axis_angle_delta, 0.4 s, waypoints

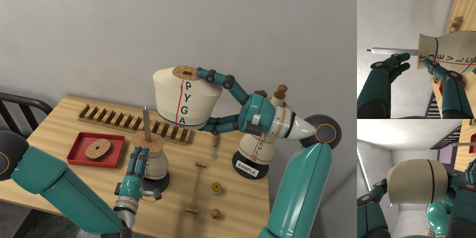R 505 -275 509, 4 100 1, 3 1 -100, 105, tips 0 -66 145, 12 56 146, -12 56 146. L 515 -126 233, 99 15 0, 0 0 -100, 27, tips 0 23 146, 12 -21 147, -12 -21 147. Base. Camera 116 -339 834, 69 19 -70, 31 -95 5

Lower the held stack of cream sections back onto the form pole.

right position: 0.0 0.0 0.0; rotation: 1.00 -0.02 0.02 0.1; gripper: 9.0; thumb: 0.0 1.5 0.2; index: 0.0 -1.3 0.0; middle: 0.0 -1.5 0.1
left position: 0.0 3.1 0.5; rotation: -1.00 0.06 -0.06 0.2; gripper: 8.0; thumb: 0.0 3.0 0.0; index: 0.0 -3.0 0.0; middle: 0.0 -3.0 0.0
base: 0.0 0.0 0.0
